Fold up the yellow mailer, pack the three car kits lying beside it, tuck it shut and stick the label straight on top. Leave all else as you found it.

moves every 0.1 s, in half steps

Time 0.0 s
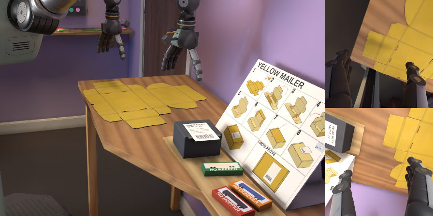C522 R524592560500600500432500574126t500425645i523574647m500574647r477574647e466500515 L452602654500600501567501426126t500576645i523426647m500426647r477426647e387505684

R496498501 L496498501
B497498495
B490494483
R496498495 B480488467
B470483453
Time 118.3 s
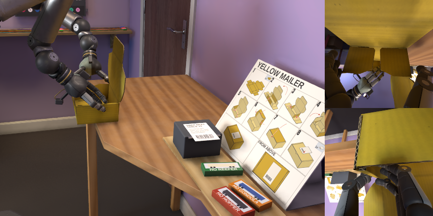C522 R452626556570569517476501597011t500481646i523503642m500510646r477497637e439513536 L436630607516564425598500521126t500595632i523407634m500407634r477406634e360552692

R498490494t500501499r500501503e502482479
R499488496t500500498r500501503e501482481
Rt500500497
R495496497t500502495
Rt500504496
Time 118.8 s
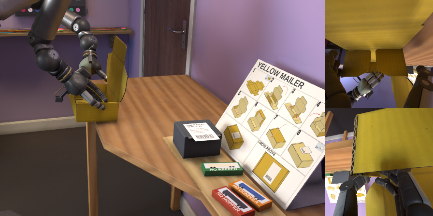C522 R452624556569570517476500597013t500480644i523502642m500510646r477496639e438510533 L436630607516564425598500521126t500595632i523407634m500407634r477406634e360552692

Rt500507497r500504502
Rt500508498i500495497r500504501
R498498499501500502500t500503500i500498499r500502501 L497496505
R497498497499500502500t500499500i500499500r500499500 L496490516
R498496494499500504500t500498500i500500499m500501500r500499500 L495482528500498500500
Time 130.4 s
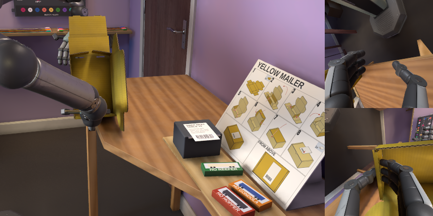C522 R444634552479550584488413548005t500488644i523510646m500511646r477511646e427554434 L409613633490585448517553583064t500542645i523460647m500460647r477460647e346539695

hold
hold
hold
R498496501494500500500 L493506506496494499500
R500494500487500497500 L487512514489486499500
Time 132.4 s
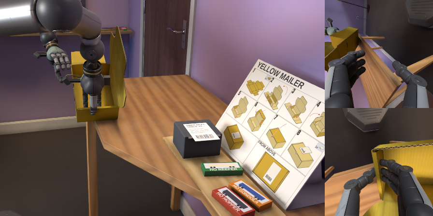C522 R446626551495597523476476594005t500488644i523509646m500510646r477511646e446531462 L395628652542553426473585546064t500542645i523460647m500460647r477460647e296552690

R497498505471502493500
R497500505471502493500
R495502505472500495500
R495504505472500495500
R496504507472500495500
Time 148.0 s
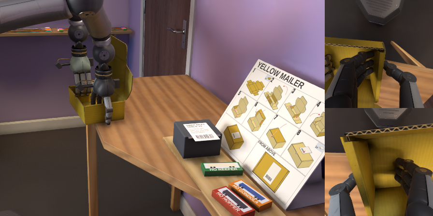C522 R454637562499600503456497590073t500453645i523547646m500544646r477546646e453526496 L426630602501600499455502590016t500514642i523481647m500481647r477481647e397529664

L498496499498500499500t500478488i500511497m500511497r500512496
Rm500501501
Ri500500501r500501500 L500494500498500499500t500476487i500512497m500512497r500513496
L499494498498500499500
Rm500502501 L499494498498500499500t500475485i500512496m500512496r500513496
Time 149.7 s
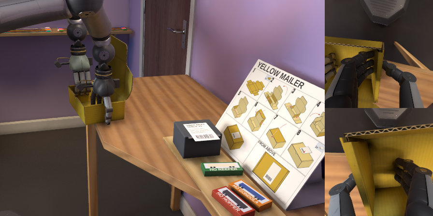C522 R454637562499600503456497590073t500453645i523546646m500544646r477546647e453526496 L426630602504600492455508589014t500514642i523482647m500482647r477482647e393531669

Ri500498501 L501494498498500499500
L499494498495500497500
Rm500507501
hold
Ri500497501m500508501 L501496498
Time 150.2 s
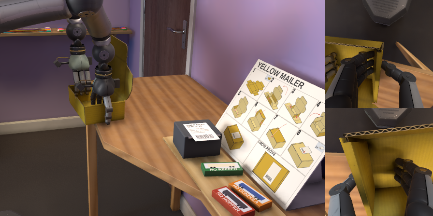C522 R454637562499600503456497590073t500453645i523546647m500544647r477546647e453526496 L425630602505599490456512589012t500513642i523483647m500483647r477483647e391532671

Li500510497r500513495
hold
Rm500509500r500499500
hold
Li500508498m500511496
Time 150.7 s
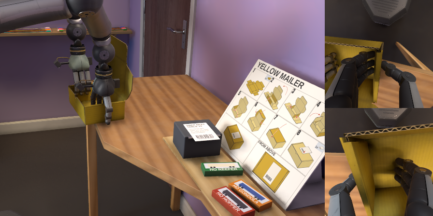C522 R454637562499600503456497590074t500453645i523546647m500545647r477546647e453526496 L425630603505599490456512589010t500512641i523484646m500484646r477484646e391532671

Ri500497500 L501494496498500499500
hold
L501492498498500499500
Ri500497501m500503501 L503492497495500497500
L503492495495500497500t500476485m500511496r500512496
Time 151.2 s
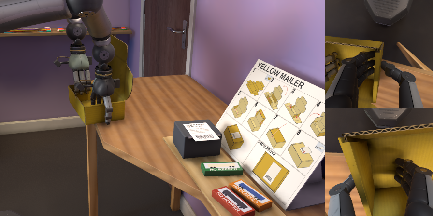C522 R454637562499600503456496590078t500453645i523546646m500549646r477545646e453526496 L425629603506599487456514589009t500511641i523484647m500484646r477484646e389532673

Rm500502501 L501494496497500497500
Rm500501501 L501494498497500497500
Rr500501501
Rm500500501 L503492495
hold
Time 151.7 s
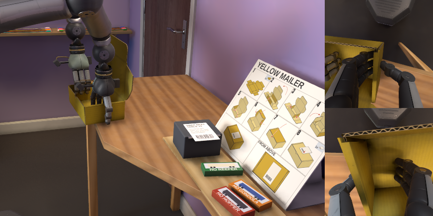C522 R454637562499600503456496590077t500453645i523545646m500548647r477545646e453526496 L425629603507599485456517588007t500510641i523485647m500485646r477485646e388533674

Rm500499501
Ri500498501 L503494495
Rr500502501
Rm500498501
hold
Ri500499501m500497501
Rr500503501 L501494496498500499500
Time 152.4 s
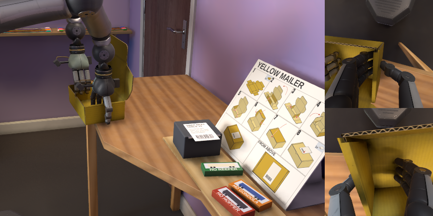C522 R454637563499600504456496590077t500453645i523545647m500548647r477544647e453526496 L425629603507599485456517588007t500510641i523485646m500485646r477486646e388533674

L501494498
Rm500496500 Lt500477485i500507499m500511496r500512495
L501494498
Rm500495500r500504500 L501494498498500499500t500477485e496490499
Ri500500501 Le496492501
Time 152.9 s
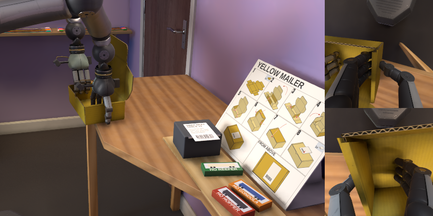C522 R454637563499600504456496590076t500453645i523545646m500547647r477544647e453526496 L425629603508598483457519588003t500508640i523487647m500487646r477487645e386533675

Rm500495500 Lm500510496r500511496
Li500506498
hold
Rm500494501r500505501
hold
Ri500501501 L503496495502498501500t500482489i500504499m500508498r500509497
L503498495507498502500t500485491i500503499m500507498r500508497
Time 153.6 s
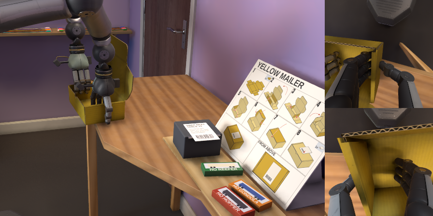C522 R454637563499600503456496590076t500453645i523545647m500547647r477545647e453526496 L425630603507598484456518588003t500508640i523486647m500487646r477487646e387532675

Rm500494500r500506500 L503498495514500505500t500487494m500506499r500507498
L503500495519500507500t500489495m500505499r500506498
Rm500493500 L503502495519500509500t500490495i500502499
L501504496517500510500m500504498r500505498
Ri500501501 L501506496512500507500t500490495m500503499
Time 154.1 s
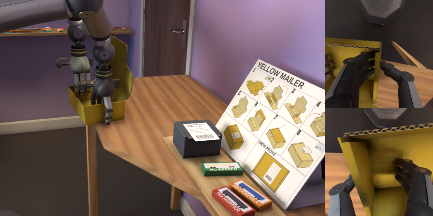C522 R454637563499600503456497590075t500453645i523545646m500546646r477548647e453526496 L425631603501600497456504590005t500509641i523486647m500487646r477487646e396530665

Rr500502501 L501508496507498502500t500491496r500504499
Rr500501501 L499512498504498501500
Ri500502502r500500501 L499514498
Ri500502501r500499500 L499516498503500503500
L499516498
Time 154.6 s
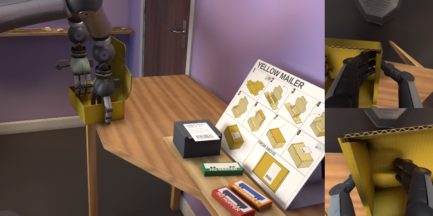C522 R454637562499600503456497590072t500454645i523545647m500543647r477549647e453526496 L425632603499600502455498590005t500509641i523486647m500486646r477486646e398530662

Rr500498500 L499516498
Rr500497500 L499514496502500501500t500492497
Ri500503501m500497501
Rr500496500 L499512498
Rm500498501
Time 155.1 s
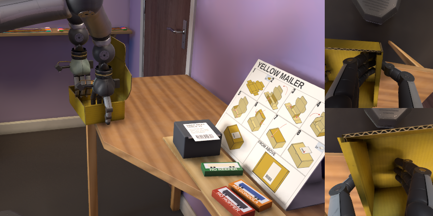C522 R454637563499600503456497590072t500453645i523545647m500543646r477548647e453526496 L425632603499600503456497590005t500509641i523486647m500486646r477486646e399530661

Rm500498501r500496500
Rm500499501 Lt500493497m500503499r500504499
Rr500497500 L499506498t500497499i500501500m500501500r500502500
Ri500503501 L499504498t500501500i500499500m500499500r500499500
Rm500500501 L499500498
Ri500503501r500498501 L499494498i500499500m500499500r500499500
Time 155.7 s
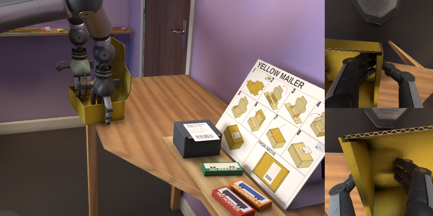C522 R454637562499600503456497590073t500453645i523545647m500544647r477545646e453526496 L425633603499600503456497590008t500511642i523485647m500485646r477486646e399530661

Rm500500501 L499486498t500500499i500498500m500499500r500499500e498482494
Ri500503501 L499476498t500501500i500497500m500498500r500498500e496470493
Rm500500501 L499448498t500506500i500493500m500494500r500494500e486448495
Rm500501501 L500416500t500513502i500491500m500491500r500491500e475434499
L500408508489492505500t500520502i500490499m500489500r500489500e455450527
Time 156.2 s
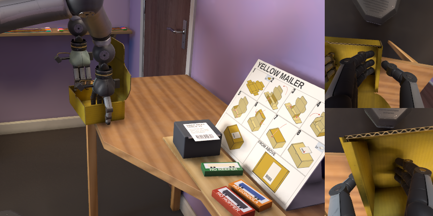C522 R454637562499600503456497590074t500453645i523546647m500545647r477546647e453526496 L426621603499600503456497590019t500517642i523479647m500480647r477480646e396519660

L501422520475482509500t500513502e441482556
Rr500497500 L505438534464472512500i500496500e428508578
L505448542457466516500t500502501
Ri500501500m500501500 L504454545453466517500
Rr500497500 L505454542453464517500
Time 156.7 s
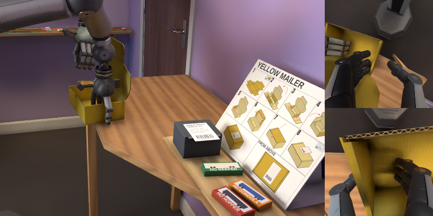C522 R454637562499600503456497590073t500453645i523546647m500544647r477546647e453526496 L426604611491594468433518572040t500530645i523472647m500472647r477472646e376521680

L505454540453464517500
L505456540452464515500
L507456540452462515500
Rm500502501 L509460533455464517500
Rm500503501 L515466525453464517500
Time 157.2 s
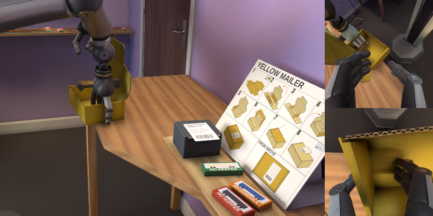C522 R454637562499600503456497590073t500453645i523545646m500544646r477545646e453526496 L428591620497570429411530533040t500530645i523472647m500472647r477472646e356534692

L519470518451464518500
L526476512452464515500
Rm500504501 L531480506454464515500
L533484499454464515500
L536486494452464515500
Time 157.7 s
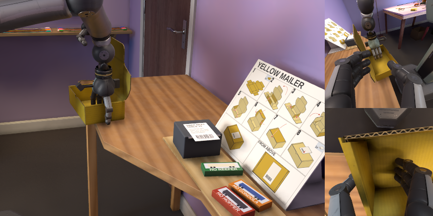C522 R454637562499600503456497590073t500453645i523546646m500544646r477545646e453526496 L436584623518533407403520489040t500530645i523472647m500472647r477472646e342550696

Ri500502501 L537486492452464515500
Rm500505501 L537486490454464515500
L535488482462470512500
L533490470472478510500
L533494454483486505500
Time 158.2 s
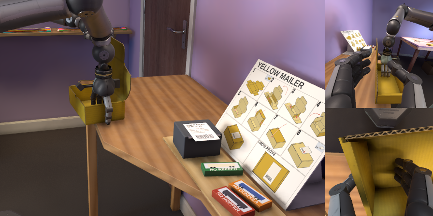C522 R454637562499600503456497590073t500453645i523546647m500544646r477545647e453526496 L446580619542502409409497458040t500530645i523472647m500472647r477472646e337561696

Rm500506501 L531498446e536516494
L524500450e538504496
L517498464500500500500e528502496
L509498479e515508496
Le506504498
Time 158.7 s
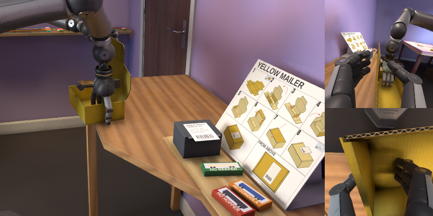C522 R454637562499600503456497590074t500453645i523546647m500545647r477546647e453526496 L452579609544500410410495456040t500530645i523472647m500472647r477472646e344564695

Ri500501501m500506501
L500500500
Lt500499500i500501500m500501500
Rm500507500 Lt500496500i500505500m500504500r500504500
Lt500495500i500506500m500505500
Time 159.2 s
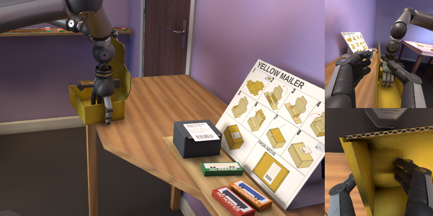C522 R454637562499600503456497590074t500453645i523546647m500545647r477546647e453526496 L452579609544500410410495456036t500528645i523474647m500474647r477474646e344563695

Lt500495500i500506500m500505500r500504500
Lt500495500i500506500m500505500r500504500
Lt500495500i500506500m500505500r500504500
Ri500501501m500501501 Lt500495500i500506500m500505500r500504500
Rm500499501 Lt500495500i500506500m500505500r500504500
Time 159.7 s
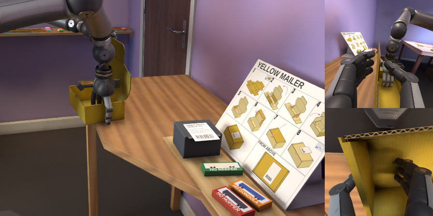C522 R454637562499600503456497590080t500453645i523545647m500551647r477545646e453526496 L452579609544500410410495456022t500521645i523483647m500481647r477480646e344563695

Rm500498500 Lt500495500i500506500m500505500r500504500
Rm500497500 Lt500495500i500506500m500505500r500504500
Rm500496500 Lt500495500i500506500m500505500r500504500
Rm500495500r500499501 Lt500495500i500506500m500505500r500504500
Rm500494500 Lt500495500i500506499m500505500r500504500
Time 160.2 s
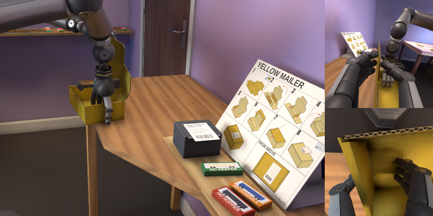C522 R454637563499600503456497590078t500454645i523545646m500549647r477545646e453527496 L452579609544500410410495456009t500515645i523491647m500488647r477485646e344563695

Lt500495500i500505499m500505500r500504500
Rm500495500 Lt500495500m500505500r500504500
Ri500502501m500495500 Lt500501500i500501500m500505500r500504500
Lt500501500r500505500
Rr500500501 Lm500501500
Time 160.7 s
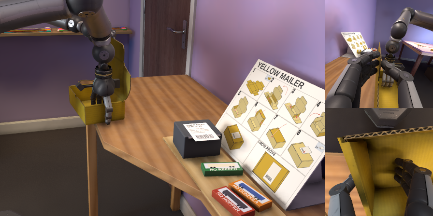C522 R454637563499600503456497590074t500453645i523545646m500545646r477545647e453526496 L452579609544500410410495456001t500513645i523494647m500494647r477491647e344563695

Lr500505500
Lt500497499i500501499m500502499r500500499
Lt500492497i500504498m500505498r500501499
Ri500503501 Lt500488495i500506497m500507497r500503498
Rr500501501 Lt500487494i500507497m500508497r500505498
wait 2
L499500498506500490500
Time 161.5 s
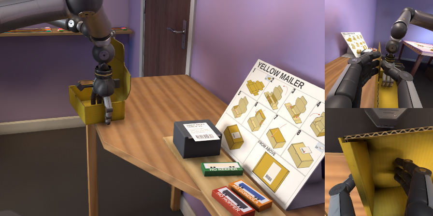C522 R454637562499600503456497590074t500453645i523545647m500545646r477545647e453526496 L452579609544500410410495456000t500511645i523495646m500495647r477494646e344563695

L502502499511500478500
L504506499517500464500
Rm500498501 L504508501523500454500
Rr500501500 L504512501527500449500i500509497r500501500
Rm500499501 L504516499527500449500i500511496r500501500
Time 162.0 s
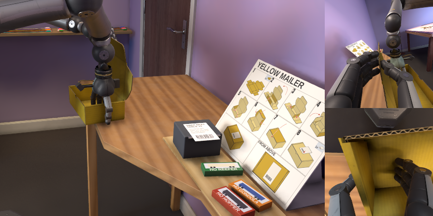C522 R454637562499600503456497590074t500453645i523545647m500545647r477545647e453526496 L453580609544499410417539459000t500511645i523491648m500495647r477497645e345563695

L502520499527500447500
L501524498527498447500
L501526498527498449500t500489495i500514494e504494501
L501528498529500448500
L501526498529500448500i500512495r500503498
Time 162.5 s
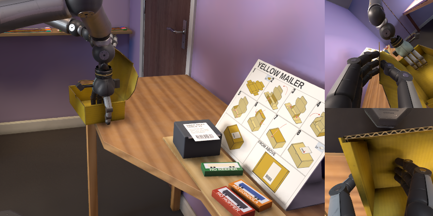C522 R454637562499600503456497590074t500453645i523545647m500545647r477545647e453527496 L453584609544499410448581474000t500510644i523493647m500494647r477496645e346563695

L502524499527500449500
Rm500500501r500502500 L502524499527500447500
L502524499527500447500
L501524498527498449500
L502522499527498447500
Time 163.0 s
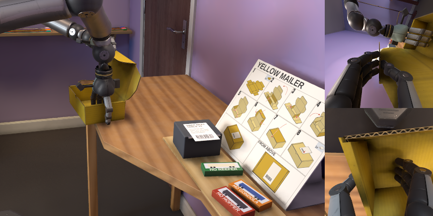C522 R454637562499600503456497590074t500453645i523546647m500545647r477546647e453527496 L453589609544500410494600497000t500510644i523493647m500494647r477496645e347563694

L504520499527500447500e512494499
L504520499526500449500
L504514501522500459500
Rr500500501 L504510499515500471500
L504506499508498485500
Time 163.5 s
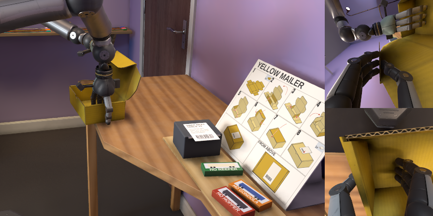C522 R455637562499600503456497590074t500453645i523546647m500545647r477546647e453526496 L453593609544500410530594514000t500511645i523493647m500495647r477496644e349563694

Rm500501500
Ri500502500
Rr500499500
L502500499t500492497i500508497m500506497r500502499
L502500499500500500500t500497499i500503499m500502499r500501500
Ri500501501 L499498498499500502500t500501500i500499500m500499500r500499500
L497498497497500505500
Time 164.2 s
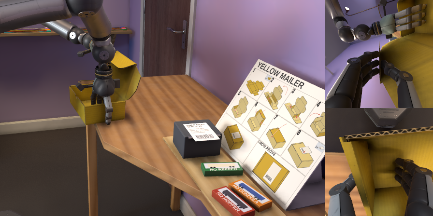C522 R455637562499600503456497590074t500453645i523546646m500545646r477547646e453527496 L453593609545500411529595515000t500511645i523492647m500494647r477496645e349563694

Rr500498501 L493496498497500505500t500501500m500499500r500499500
L485496514498500507500t500501500i500500499r500499500
L478498533498500507500t500504500i500498500m500498500r500497500
Rr500497500 L471498547497500505500t500508500i500493499m500492499r500492501
Ri500500501m500500501 L468498550497500505500t500509500i500493499m500491498r500490501
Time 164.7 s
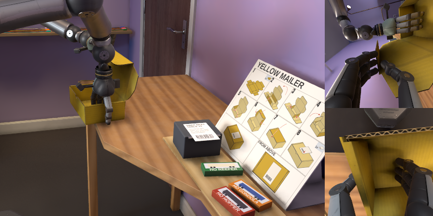C522 R455637562499600503456497590074t500453645i523546646m500545646r477547647e453526496 L448592615545500411524596512010t500515645i523488647m500487648r477492645e342561695

L474498542497500505500t500508499i500496499r500492501
Rm500501501 L483498528m500498500r500496501
Rr500497501 L493498512501502502500t500504500
L499500502t500502500
Lm500501500
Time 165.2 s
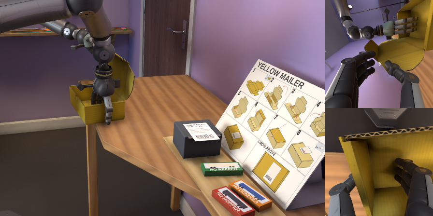C522 R454637563499600503456497590074t500453645i523546646m500545646r477546647e453526496 L444592622544500410522597511022t500523644i523484646m500483647r477484647e337560696

Lt500500501
Rm500502501 Lt500499501
hold
L499498502t500503500i500495500m500496500r500495500
Rr500497500 L491500521503500495500t500508500i500492500m500492500r500491500
L484504542505502488500t500513499i500489500m500489500r500489500
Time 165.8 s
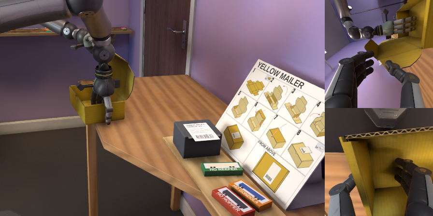C522 R454637563499600503456497590074t500453645i523546647m500545647r477546647e453526496 L443592626544500410524596512030t500526645i523479646m500479647r477479647e336560696

L488508553513506480500t500515499i500489500m500489500r500489500
Rm500503501r500496500 L497512551524510473500t500513499
L512514536533514468500t500507500i500496500
L524516520536514465500t500498500e548472499
L528518513538516465500t500494501e555470497
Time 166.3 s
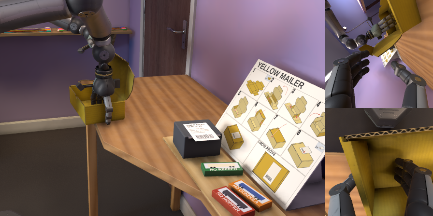C522 R454637563499600503456497590074t500453645i523546647m500545647r477545647e453527496 L444596636537511408549582529051t500538644i523470647m500470647r477470647e339556696

Ri500500501 L528518513538516465500e550470495
L527520513537516463500t500496500
Rr500498501 L527520513537514463500
L527518513540514464500
L526518512540516464500
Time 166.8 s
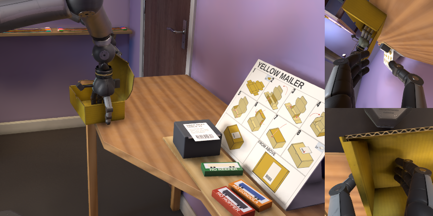C522 R454637563499600503456497590074t500453645i523546647m500545647r477545647e453526496 L452603641530535411579543544045t500533645i523470647m500469647r477470647e351547695

L527516507537516467500
Rm500504500r500499500 L528516495530512473500
L530510473520506482500
L525504454510502491500
L509496448
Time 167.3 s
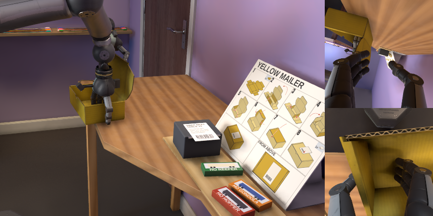C522 R455637562499600503456497590074t500453645i523546647m500545647r477545647e453526496 L459606635530546417588519543045t500532645i523470647m500469647r477470647e359541692

Rr500499500 L489494453502500499500e496492501
L469490463e481488505
L456488467
Ri500499501 L453488465
L459490457
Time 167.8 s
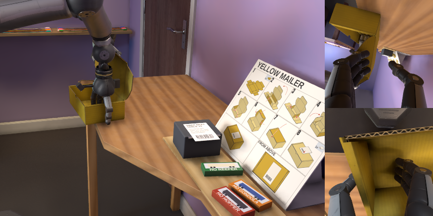C522 R454637562499600503456497590075t500453645i523546647m500546646r477545646e453526496 L451604626531546417588519543045t500532645i523470647m500469647r477473646e353539694

Ri500498501 L474490449r500496501
L491494444r500494501
L511496441
Rr500500501 L523498442r500490502
L528500451r500492501e544498486
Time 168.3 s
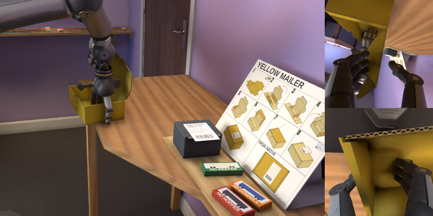C522 R454637563499600503456497590074t500453645i523546647m500545646r477545646e453526496 L450603611530546417589519542045t500532645i523470647m500469647r477467647e356540693

L526502466e536496488
L514500484r500499500
Lr500502500
Lr500504500
L501500498r500505500
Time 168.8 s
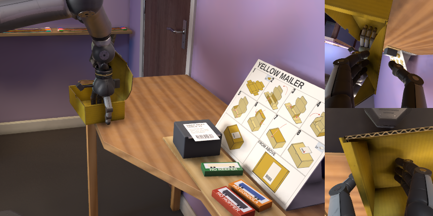C522 R454637562499600503456497590075t500453645i523546647m500546647r477545647e453526496 L452603609530546417588519543045t500532645i523470647m500469647r477465647e360539692

Lm500501500r500501500
L501500498500500500500t500496500i500504500m500505500
L503500497t500495500i500505500m500506500r500499500
L505500495i500505500m500506500
Ri500497501 L505500495t500495500i500505500m500502500
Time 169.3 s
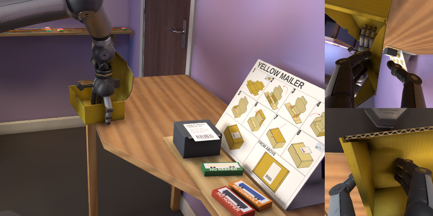C522 R454637562499600503456497590075t500453645i523546647m500546647r477545647e453526496 L453603608530546417589519542037t500528645i523474646m500474647r477464647e361539691

L507500494t500495500i500505500m500500499
L506500492t500495500i500505500
Ri500497500 L506500492t500495500i500505500
Rm500503501 L507500494t500495500i500505500m500500501
Rr500501500 Lt500495500i500500501m500499500
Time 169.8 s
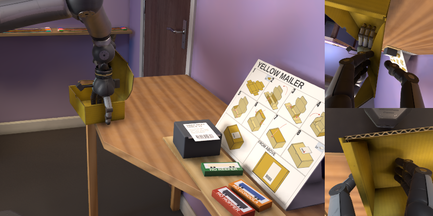C522 R454637562499600503456497590075t500453645i523546646m500546647r477545647e453526496 L455603607530546417589519543032t500522645i523480647m500473646r477464647e362540691

L503500497t500495500i500499500
Lt500496500
Ri500497501m500502501 L503500497t500496500
Lt500496500
Lt500496500
L501500498t500496500
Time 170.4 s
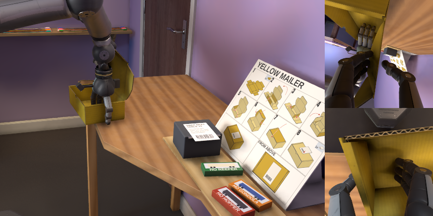C522 R454637562499600503456497590075t500453645i523546646m500546647r477545646e453526496 L455603607530546417589519543026t500515645i523478647m500472646r477464647e363540691

L503500497t500496501m500500501
Lt500496501
Lt500495500
L501500498t500494500
Lt500497498i500502499m500502499r500502499
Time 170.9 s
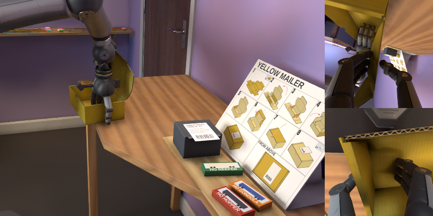C522 R454637562499600503456497590075t500453645i523546647m500546647r477545646e453526496 L455603607530546417589519543020t500509645i523478647m500471647r477464647e363540690

Lt500495497i500504499m500504499r500504499
Ri500496501 Lt500492495i500506498m500507498r500506499
Rr500502501
L500500500t500493497i500506499m500505499r500504500
Lt500497499m500503500
